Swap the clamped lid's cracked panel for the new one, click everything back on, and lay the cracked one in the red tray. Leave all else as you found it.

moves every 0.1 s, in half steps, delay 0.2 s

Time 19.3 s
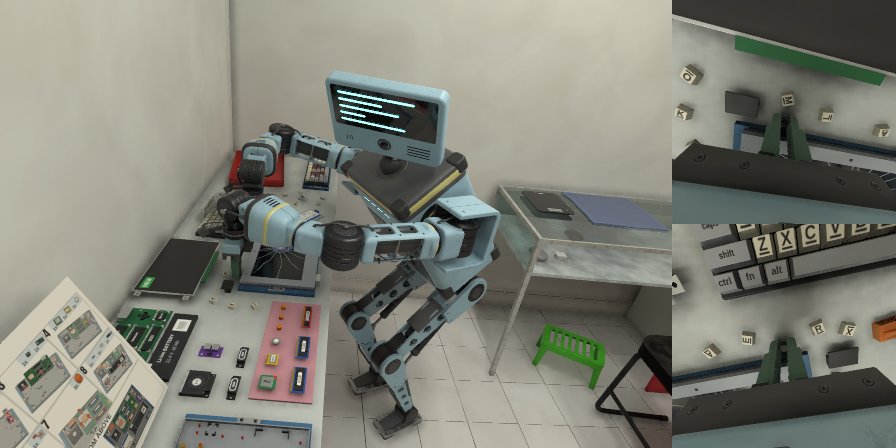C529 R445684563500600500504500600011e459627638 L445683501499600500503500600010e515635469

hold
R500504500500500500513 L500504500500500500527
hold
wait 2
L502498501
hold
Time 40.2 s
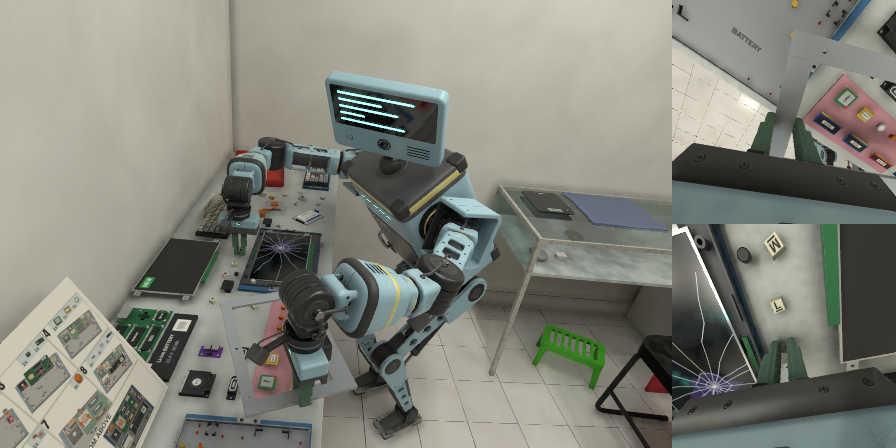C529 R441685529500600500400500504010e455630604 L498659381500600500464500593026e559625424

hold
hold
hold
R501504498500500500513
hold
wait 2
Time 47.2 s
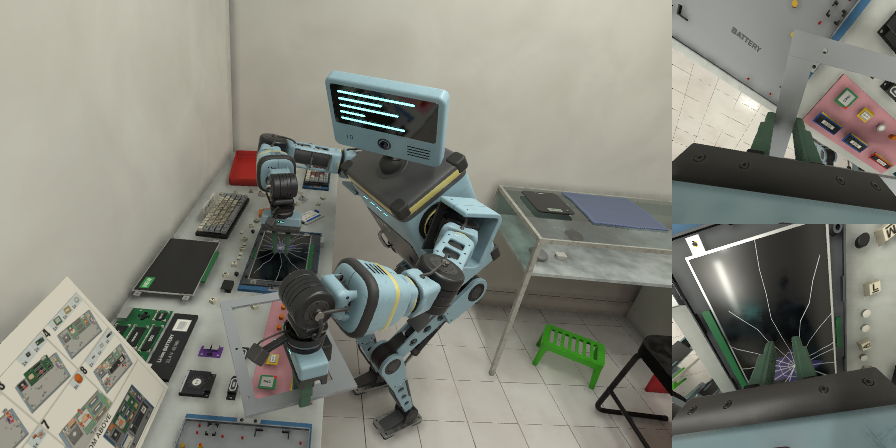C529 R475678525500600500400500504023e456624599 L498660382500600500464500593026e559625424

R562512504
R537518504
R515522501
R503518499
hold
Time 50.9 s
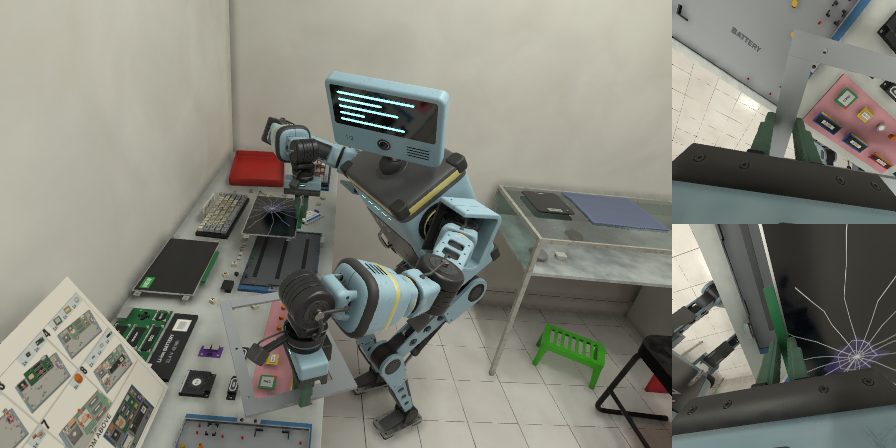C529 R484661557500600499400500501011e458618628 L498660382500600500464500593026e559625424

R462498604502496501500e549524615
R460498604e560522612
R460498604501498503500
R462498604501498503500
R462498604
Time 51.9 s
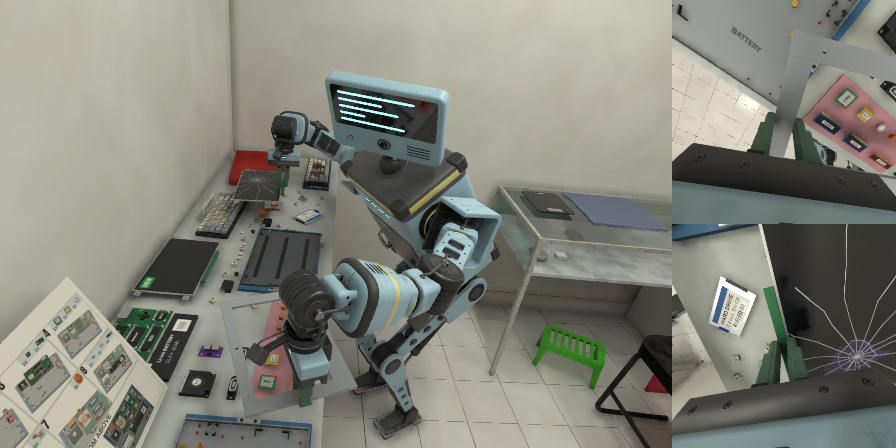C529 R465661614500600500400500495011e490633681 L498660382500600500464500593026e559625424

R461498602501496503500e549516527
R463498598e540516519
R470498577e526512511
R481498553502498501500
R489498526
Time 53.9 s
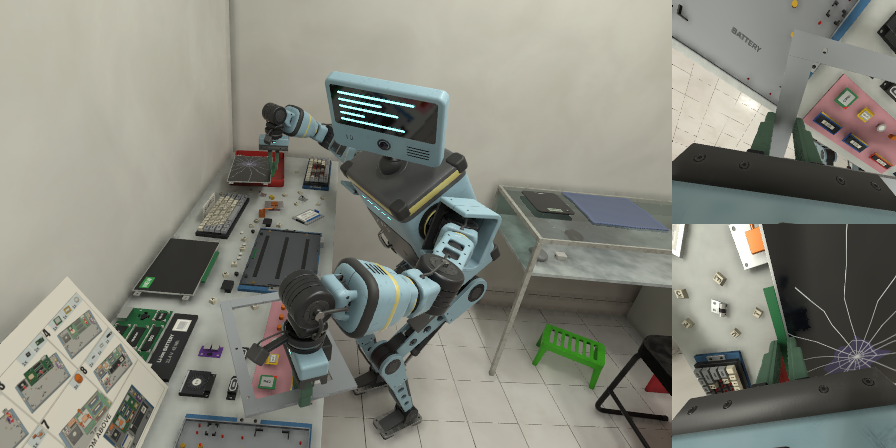C529 R452661649500600500400500491011e508639690 L498660382500600500464500593026e559625424

R493506589e547482514 Le501500498
R492506596e550470513
R492506596e543468509
R492504596499500502500e536464506
R493506598e530458503
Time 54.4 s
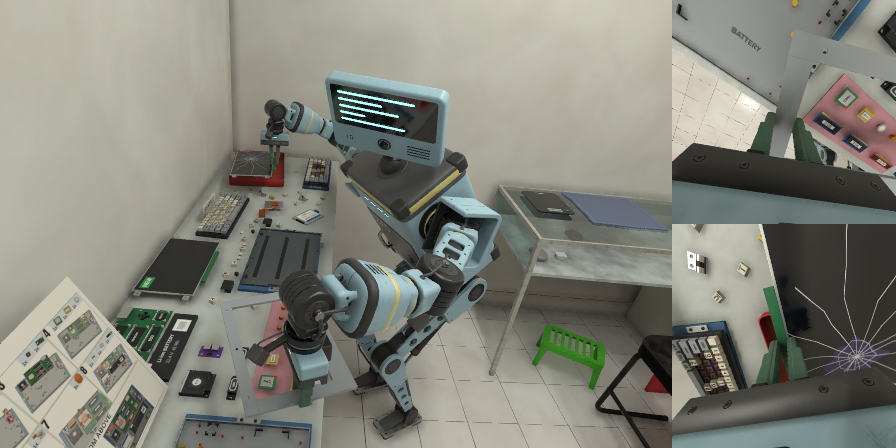C529 R450663674500600500400500492011e519634694 L498660382500600500464500593026e559625424

R493506598e516462500
R494510592e507482499
R495534572
R496558550
R497568526
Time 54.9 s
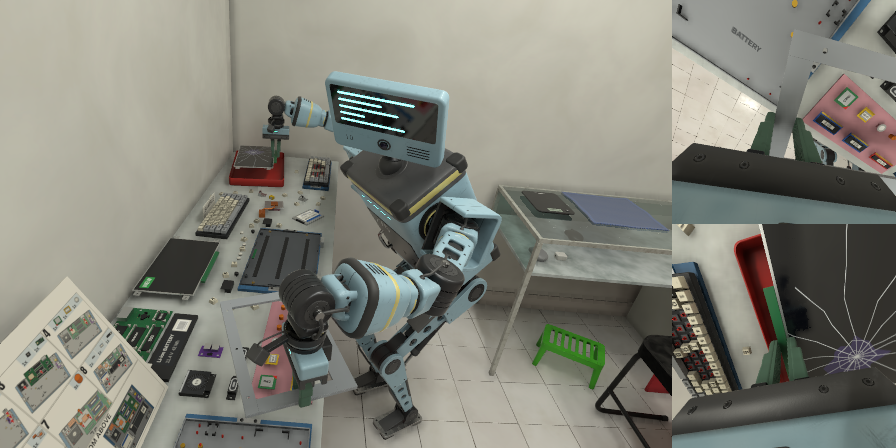C529 R449665697500600499400500491011e523627694 L498660382500600500464500593026e559626424

R498564508
R500548500
R501534498
R501524498
R499518497
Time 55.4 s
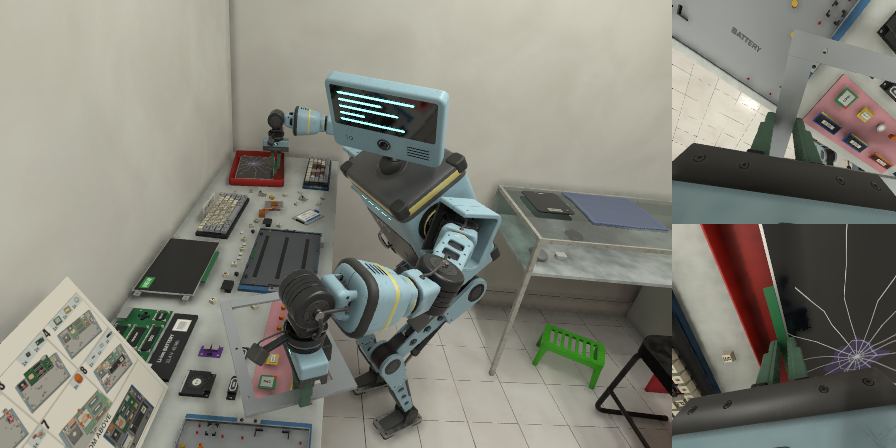C529 R449681702500600500400500492011e524628694 L498659382500600500464500593026e559625424

R501510498
hold
R500504500
hold
hold
R500506500501500498512
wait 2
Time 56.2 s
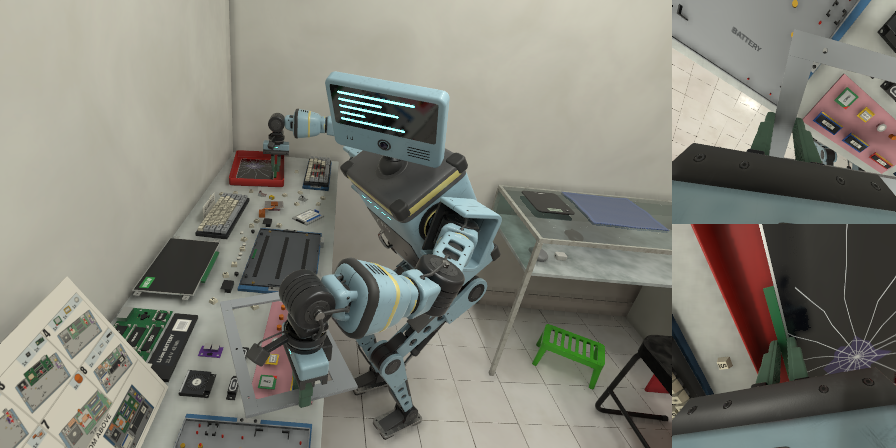C529 R449684701499600500400499492011e525628694 L498660381500600500464500593026e559626424

hold
R500498500
R498482499
R498462499
R500444500e496502500
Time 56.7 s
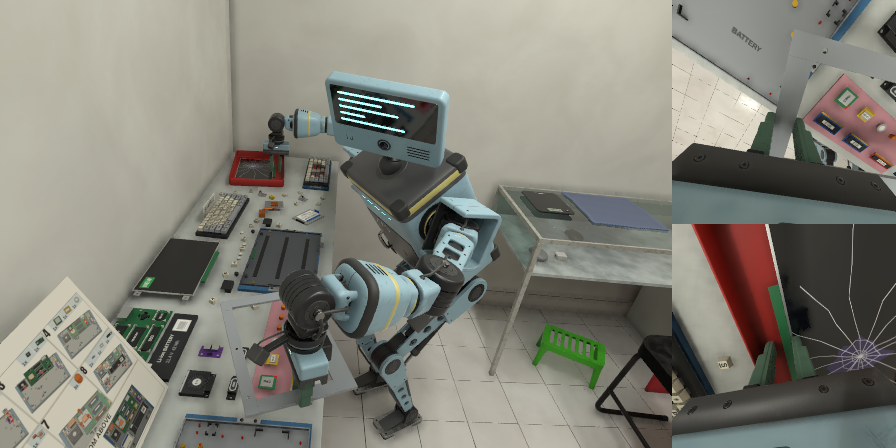C529 R449684702500600500400500491023e525628694 L498660382500600500464500593026e559626424

R499432486
R496420461
R491434427
R488466391
R484492369498500499500
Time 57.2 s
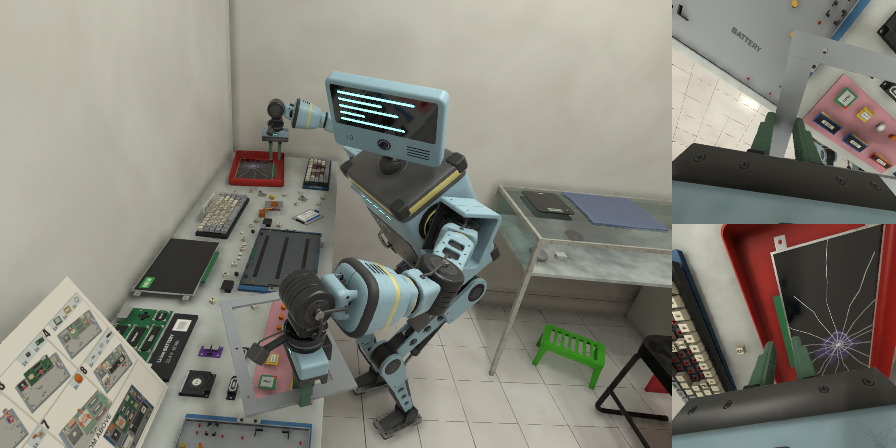C529 R448666696499600500400499492023e523627694 L498659382500600500464500593026e559625424

R485500363
R485500363
R485500363
R485502363
R485502363
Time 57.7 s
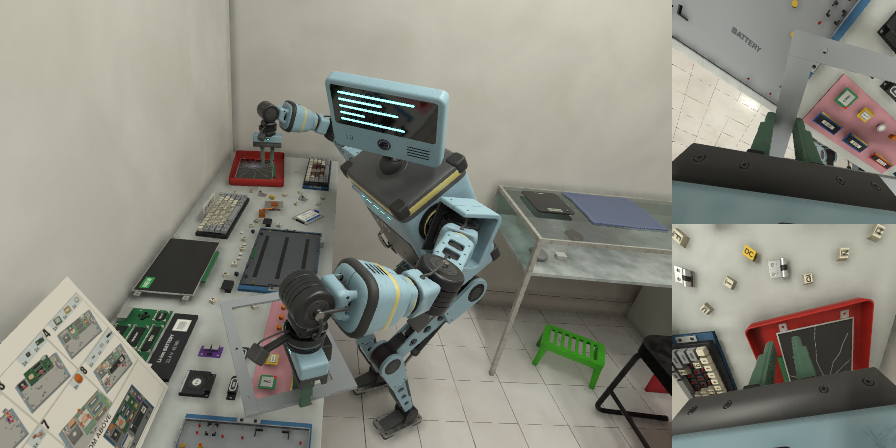C529 R443664657500600500400500492023e509630690 L498659382500600500464500593026e559625424

R485500363
R484500364e399534439
R484500364
R484498364
R485502363e415502409
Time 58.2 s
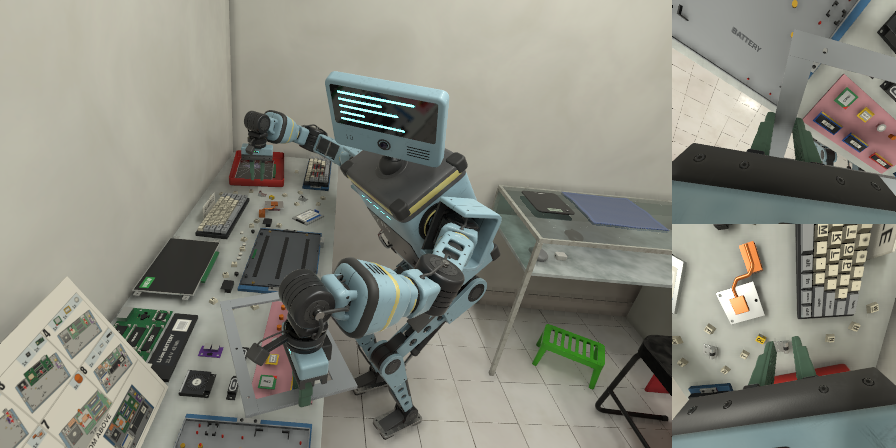C529 R438664620500600500400500492023e482639675 L498659382500600500464500593026e559625424

R485500363e427472408
R484498364e439454410
R486500365e446454403
R484500364e450470391
R484502364500500500500e458470384 Le501500498
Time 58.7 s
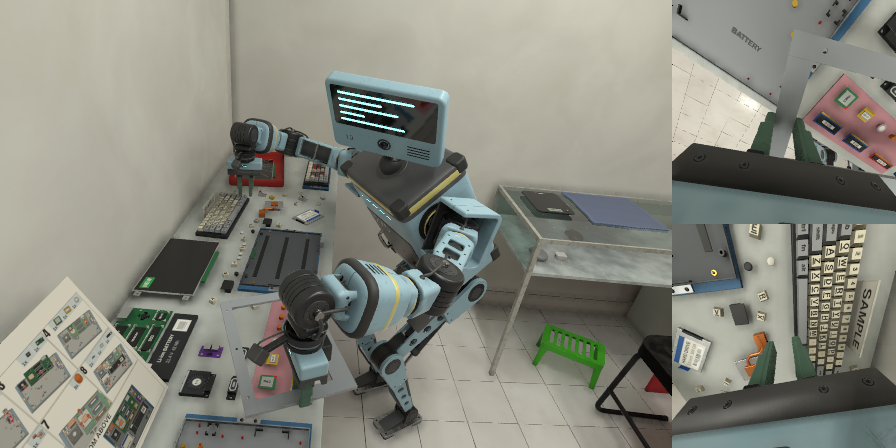C529 R434664583500600500400500492023e463633650 L498659382500600500464500593026e559625424

R484502364e469468381
R485502367499502502500
R486514370497504501500
R484522373497506501500
R484526378499506502500
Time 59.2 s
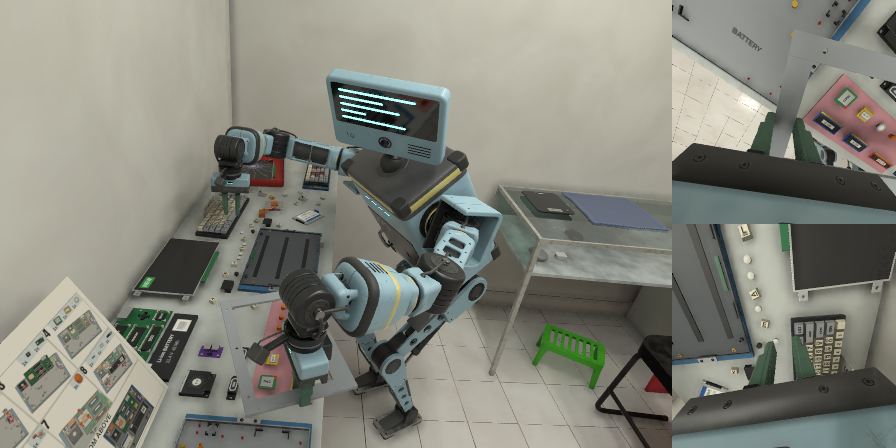C529 R430664550500600501400500493023e455627623 L498659382500600500464500593026e559624424

R487530381500508500500
R487532389498508499500e523504381
R487532398497508501500
R487528411499508502500
R490522431499506502500
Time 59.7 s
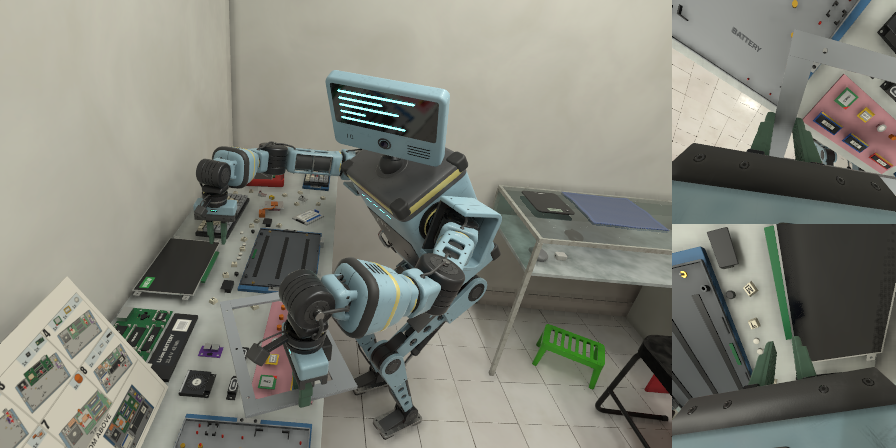C529 R426672516501600500400501500023e460629583 L498660381500600500464500593026e559625424

R492518455499504502500
R494510481
hold
R497500501
hold
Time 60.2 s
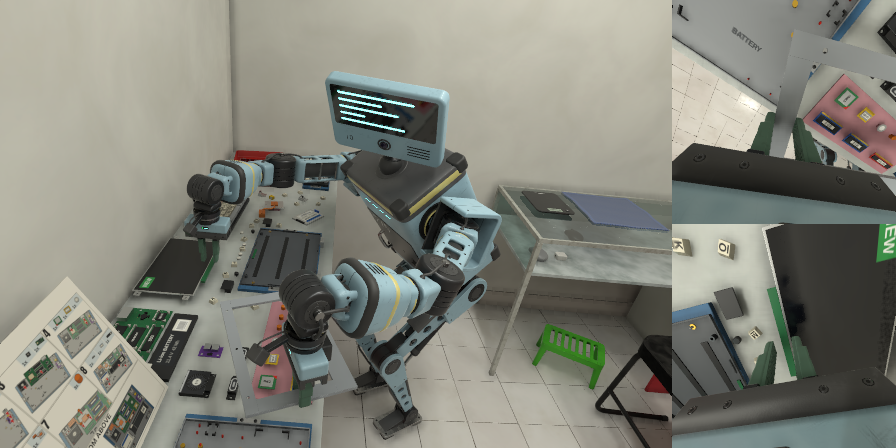C529 R424676505500600500400500504023e467630569 L498660381500600500464500593026e559625424

hold
hold
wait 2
R501514503
R501528503
R501530503
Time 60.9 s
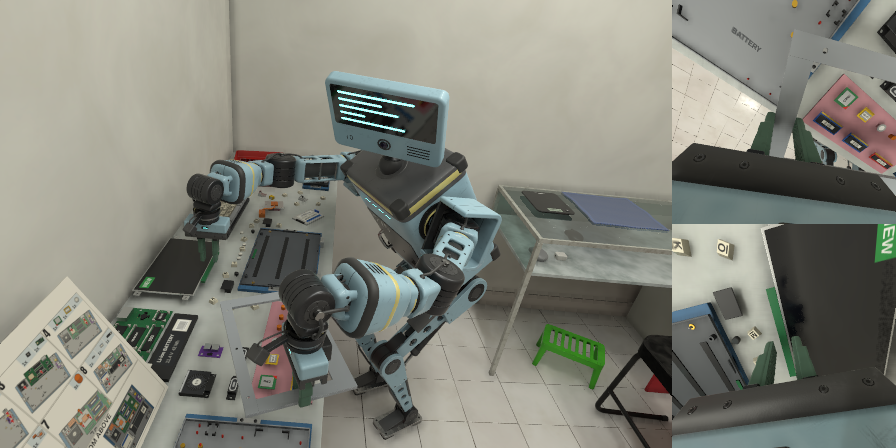C529 R424676505500600500400500504023e467630569 L498660382500600500464500593026e559625424

R502524501
R499514502
hold
hold
hold
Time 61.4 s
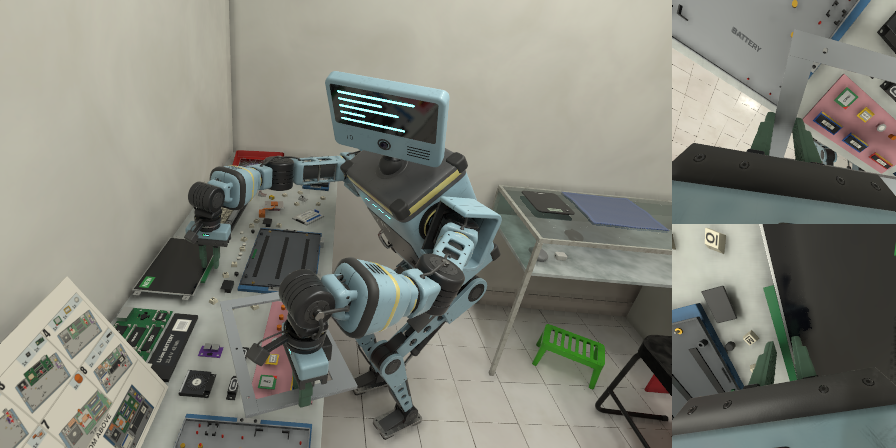C529 R424681506499600500400499504023e465633571 L498659382500600500464500593026e559625424

hold
R500504500500502500477
hold
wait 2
R500498500
R500486500
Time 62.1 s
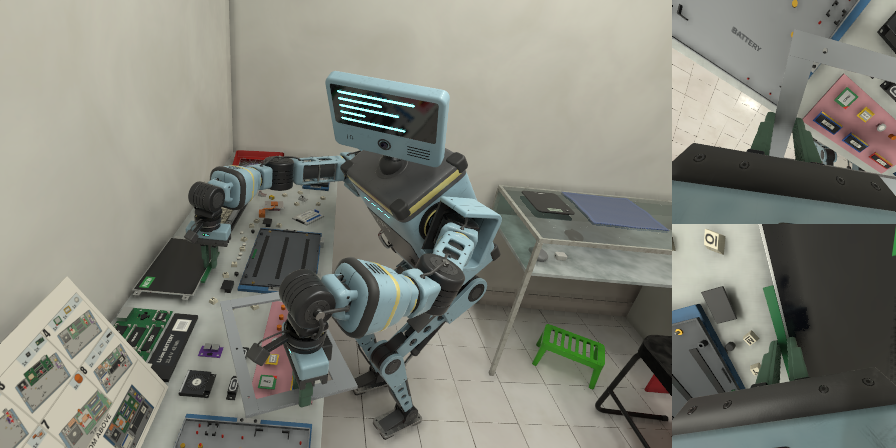C529 R424681506499600500400499505011e465633571 L498659382500600500464500593026e559625424

R500476500
R500468500
R510466503
R528462508e486478534
R549468515e476480549
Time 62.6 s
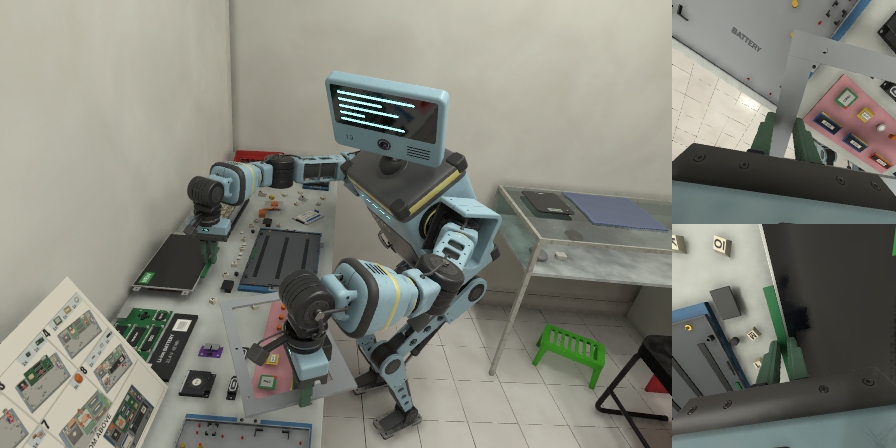C529 R425676506500600500400500505011e465631571 L498660381500600500464500593026e559625424

R572484523e471494562
R585496528e472504560
R595502531e478506558
R599500531e483506548
R602498530e489500537
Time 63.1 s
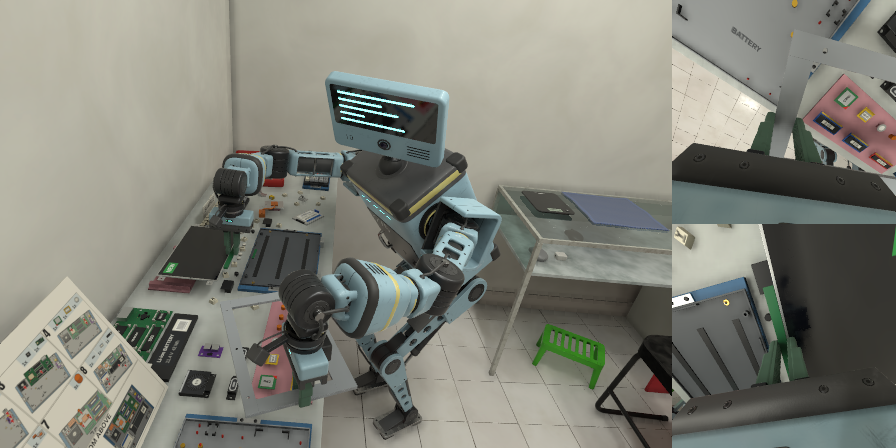C529 R442672511499600500400499505011e460629583 L498660382500600500464500593026e559625424

R602498530
R601500532
R599502531
R599498531e498498508
R600500529e500496500
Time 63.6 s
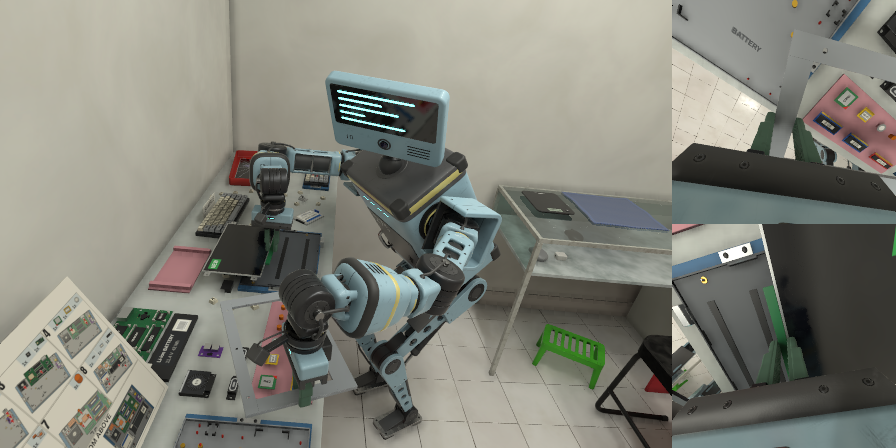C529 R469672519499600500400499505011e457630593 L498660382500600500464500593026e559625424

R598504528e502496492
R584514525501498498500e502498492
R551528514e500512491
R522532505e498520495
R506520501e500514496
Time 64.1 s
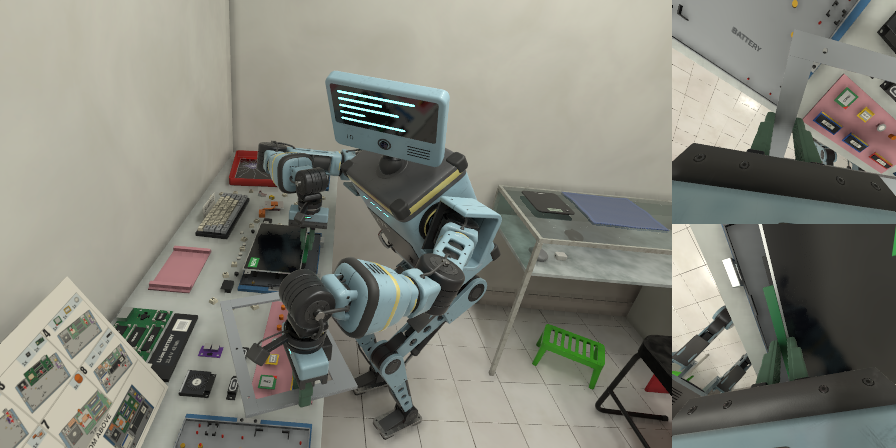C529 R494675526500600500400500504011e457630592 L498659382500600500464500593026e559625424

hold
R502500501
hold
hold
hold
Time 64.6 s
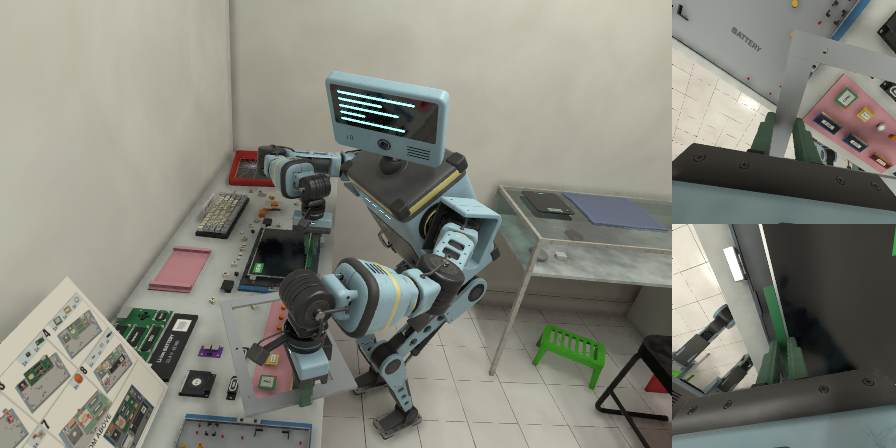C529 R495678526500600500400500504011e457632592 L498660382500600500464500593026e559625424

hold
R500504500
R500510500
R500514500
R500512500
R500510500
R500510500
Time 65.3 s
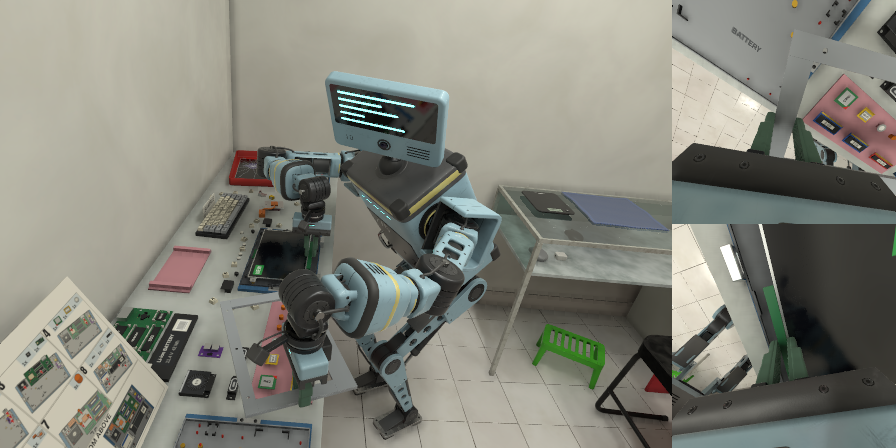C529 R495680526500600500400500504011e456634592 L498660382500600500464500593026e559625424

hold
R500502500
hold
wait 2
R500502500500500500512
hold
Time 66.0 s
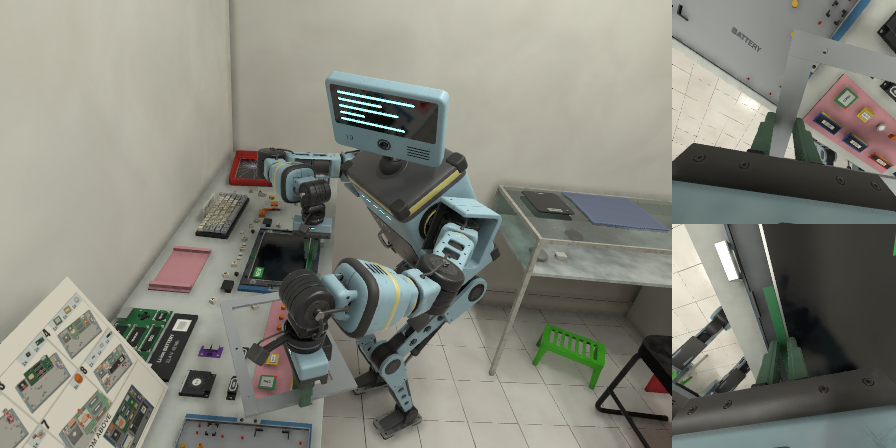C529 R495682526500600500400500504011e457634592 L498659382500600500464500593026e559625424

hold
hold
R498496499
R498486499
R484482500
R455484499
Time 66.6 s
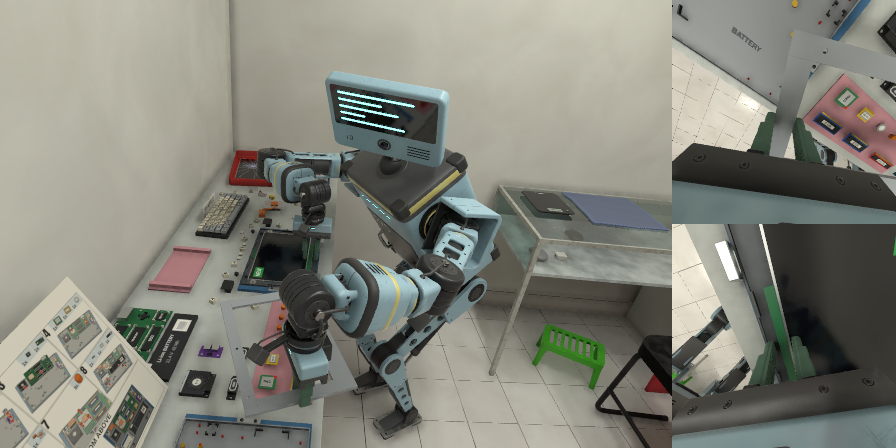C529 R494681526500600500400500504023e457634592 L498660382500600500464500593026e559625424

R428490495
R411496493e495498527
R404498494e496494525
R401500494
R401500494
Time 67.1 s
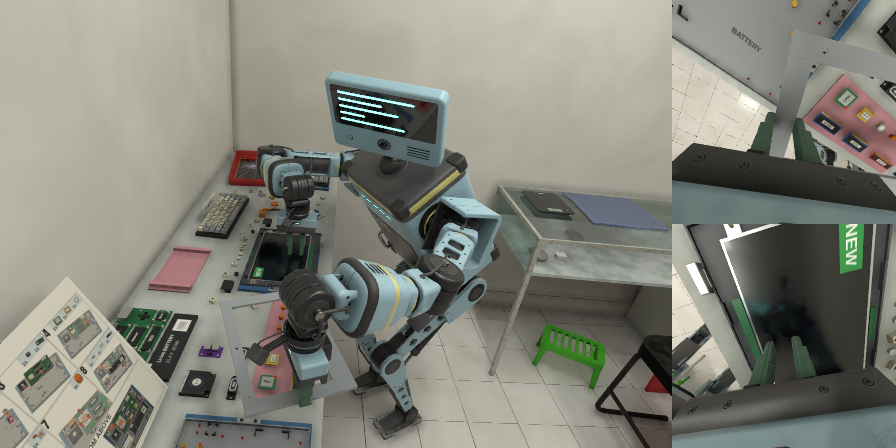C529 R481678525500600500400500504023e455633597 L498659382500600500464500593026e559625424

R402500493
R402500493
R404502494
R419510495e501498489
R446524496
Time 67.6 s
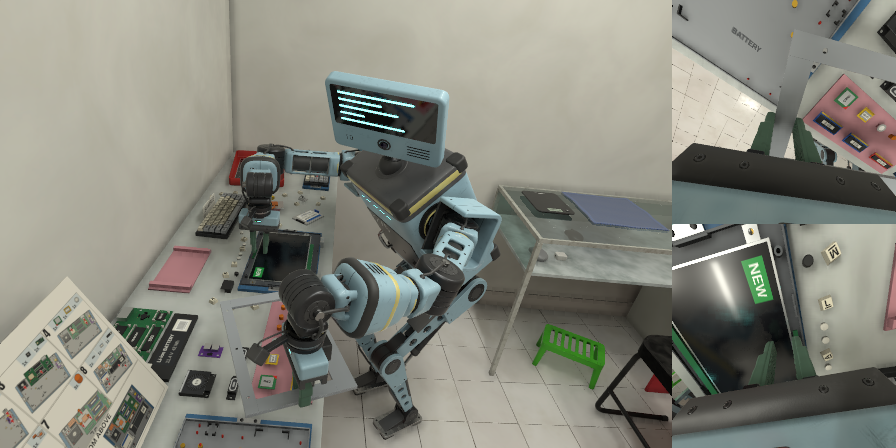C529 R454678524500600500400500504023e455634599 L498660382500600500464500593026e559625424

R471532498
R489534499
R498524499
hold
hold
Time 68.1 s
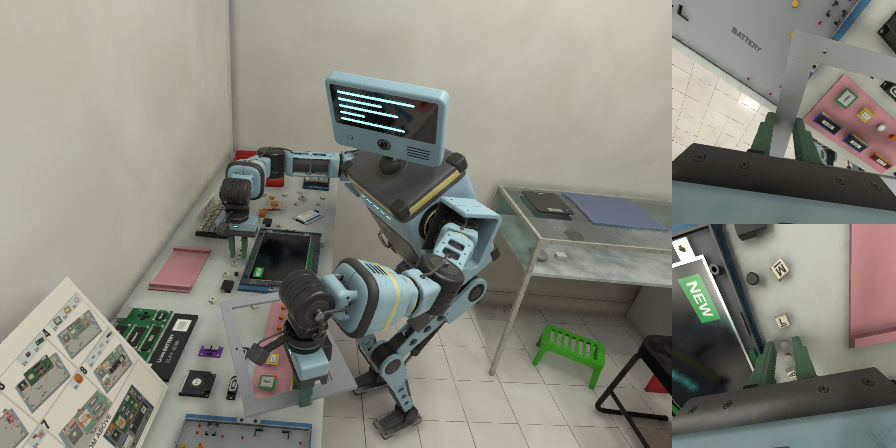C529 R441684523500600500400500504023e455636598 L498660382500600500464500593026e559625424

R500500500
hold
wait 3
R500500500500500500477
hold
hold
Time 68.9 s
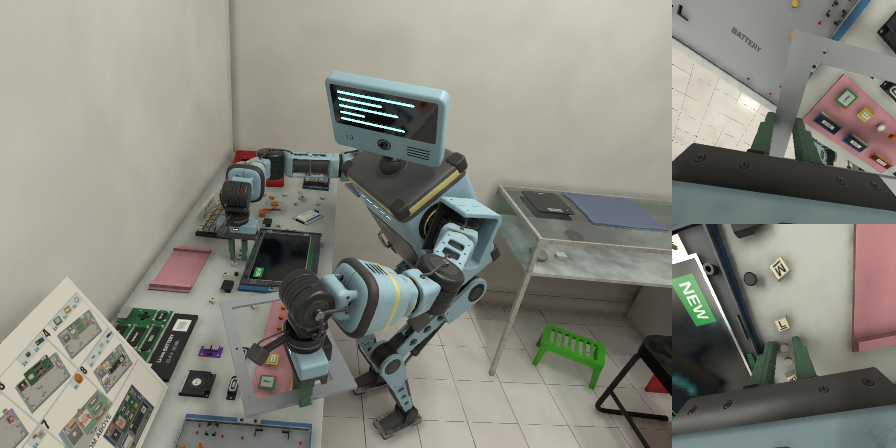C529 R441686523500600500400500504023e455637598 L498659382500600500464500593026e559625424

hold
R500490500
R500474500
R508462486
R521462461
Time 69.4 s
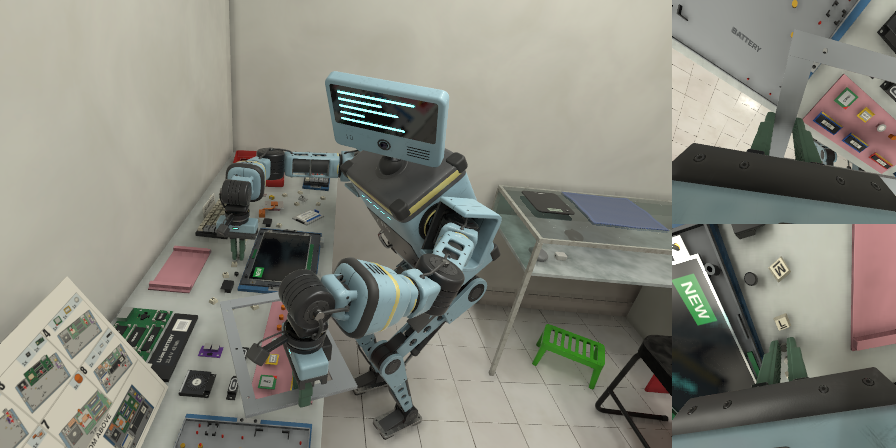C529 R441683523500600500400500504010e455636598 L498660382500600500464500593026e559625424

R533472434
R542486414e526484418
R548496403e534488407
R550500402e541496406
R543506416e542498418
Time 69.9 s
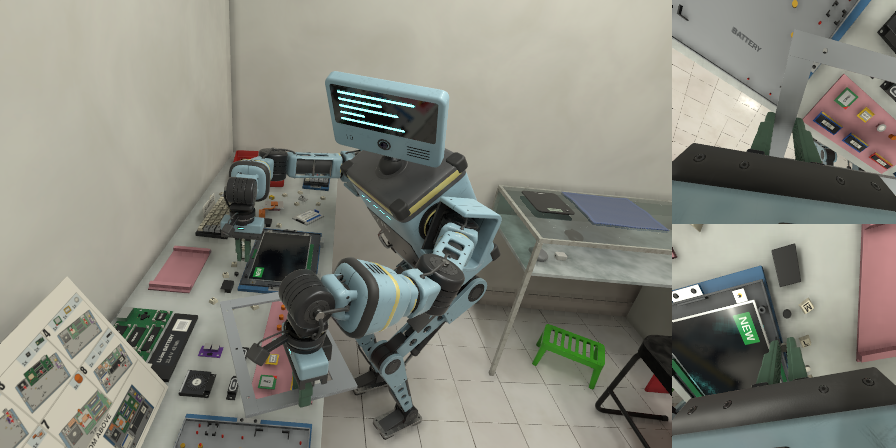C529 R450677505500600500400500504010e461632580 L498660382500600500464500593026e559625424

R529512441
R516520466
R508526486
R501520498
R499510502
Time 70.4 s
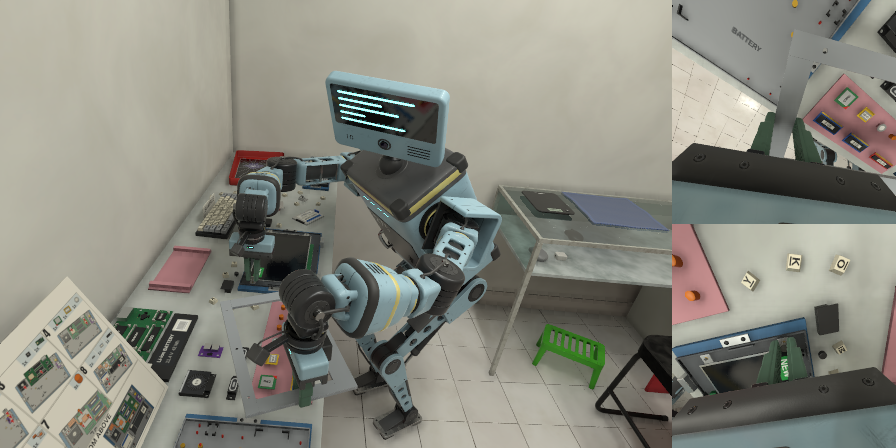C529 R457680491500600500400500504010e468632567 L498660382500600500464500593026e559625424

hold
hold
R500518500
R500530500
R498530499
R498530499
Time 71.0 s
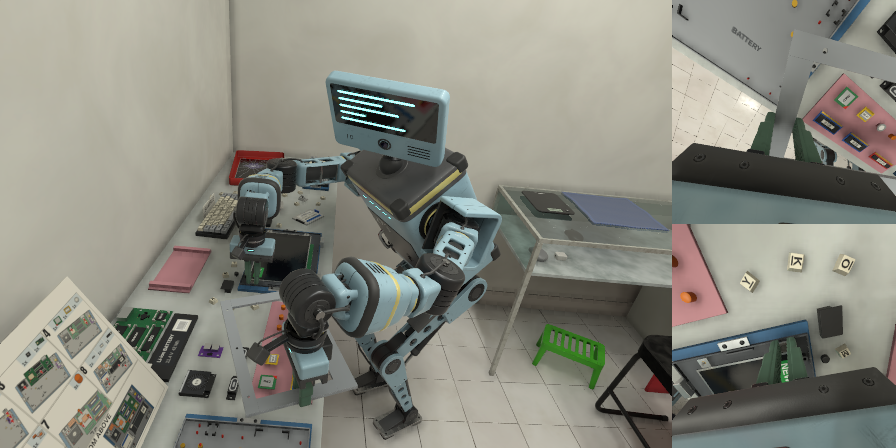C529 R457682491499600500400499504010e468634566 L498659382500600500464500593026e559625424

hold
hold
R498514499
R498500499
R498496499
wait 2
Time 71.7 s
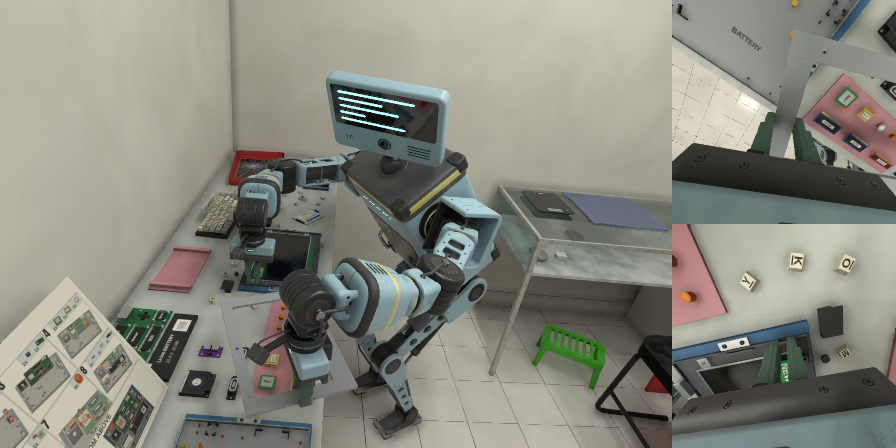C529 R457682491500600500400500504010e468634566 L498660382500600500464500593026e559625424

hold
R498496499500500500513
hold
hold
hold
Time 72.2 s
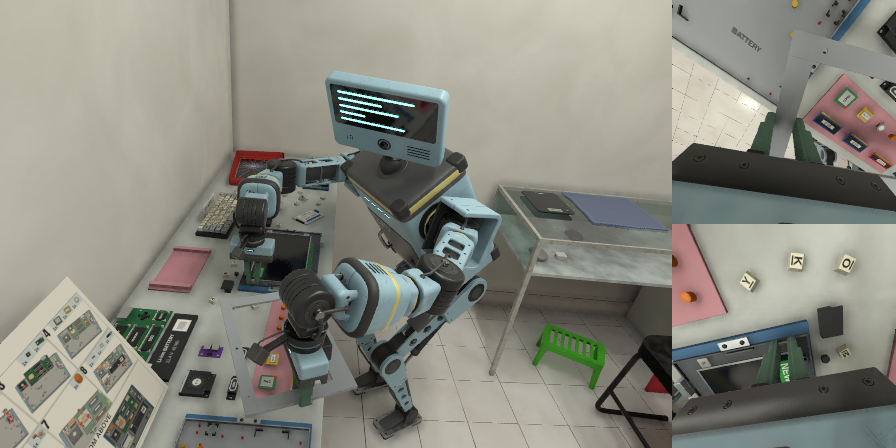C529 R457682491500600500400500504019e468634566 L498659382500600500464500593026e559625424

R500498500
R500490500
R497482505
R489484528
R478492554
R466498575e460494574
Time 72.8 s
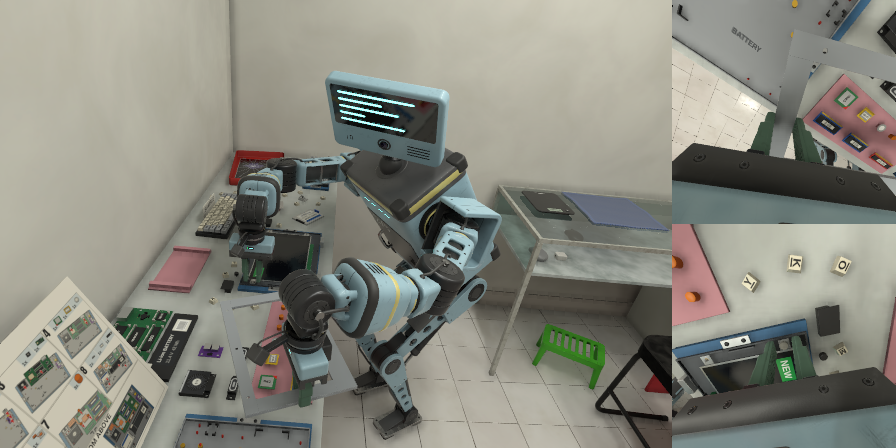C529 R456679492500600500400500504023e466632568 L498660381500600500464500593026e559625424

R463498585
R463498587
R465500586
R464502588500500500500
R465504581
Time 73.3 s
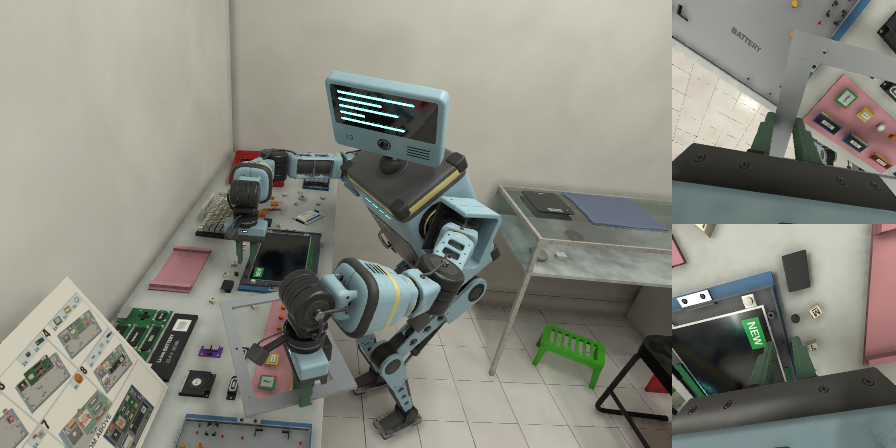C529 R447678513500600500400500504023e457633590 L498659382500600500464500593026e559625424

R475518559
R486532534e495510531
R492536514
R498528504
R500516500
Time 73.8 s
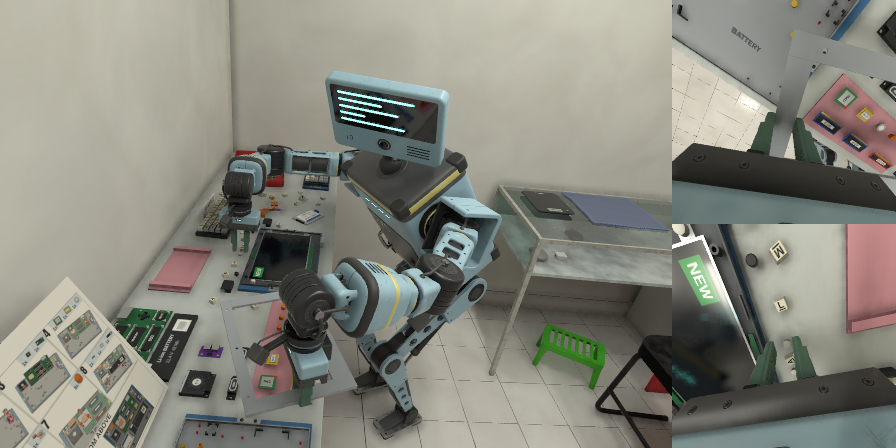C529 R441683529500600500400500504023e454636604 L498660382500600500464500593026e559625424

R500504500
hold
hold
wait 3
R500500500500500500477
hold
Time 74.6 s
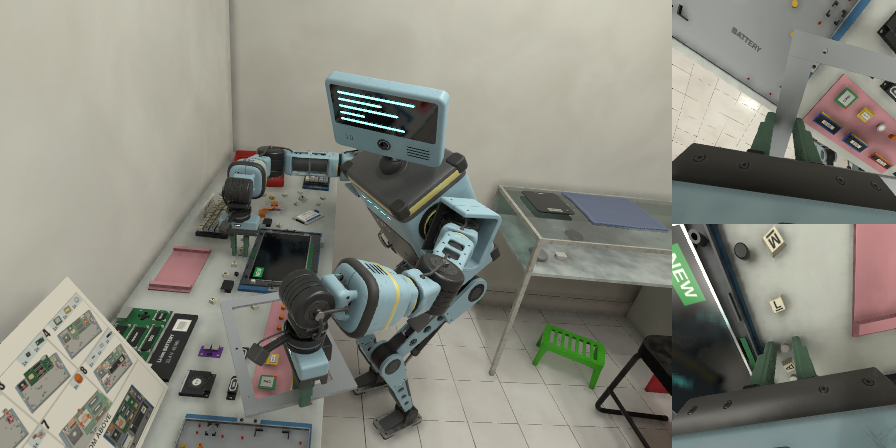C529 R441686529500600500400500504023e454637604 L498659382500600500464500593026e559625424

hold
hold
R500490500
R500474500
R512462491
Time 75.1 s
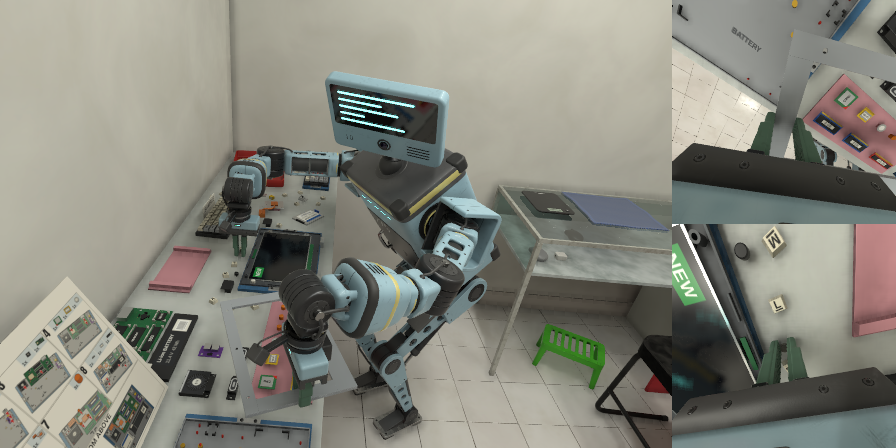C529 R441685529500600500400500504010e454637604 L498660382500600500464500593026e559625424

R534462471
R558472452
R574486438e512486440
R585498430e515492433
R586502428e520494429
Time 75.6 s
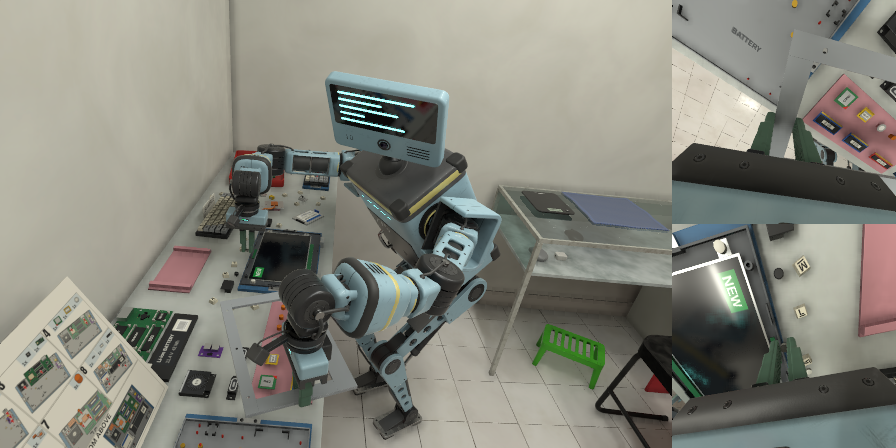C529 R450677522500600500400500504010e455633599 L498659382500600500464500593026e559625424

R586502428
R586498428
R587500431
R585500430
R573506440e539498432
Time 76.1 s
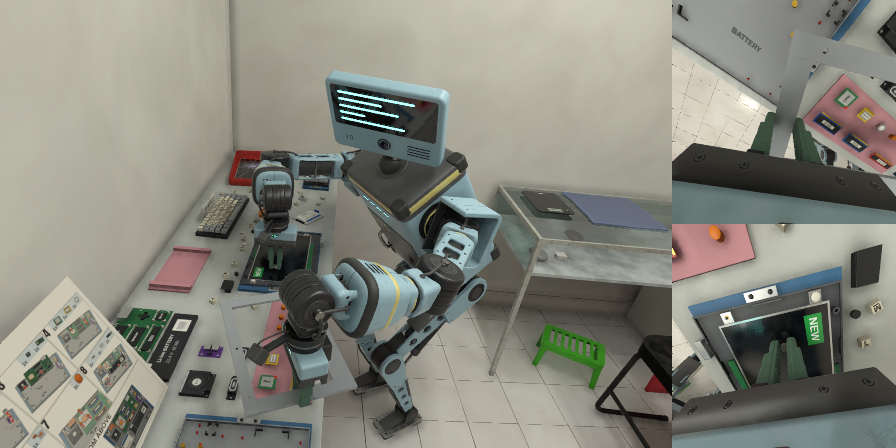C529 R473677502500600500400500504010e461632579 L498660382500600500464500593026e559625424

R553512456e529500454
R529518475e517508473
R510524490e506512489
R501522498e500510500
R499510502
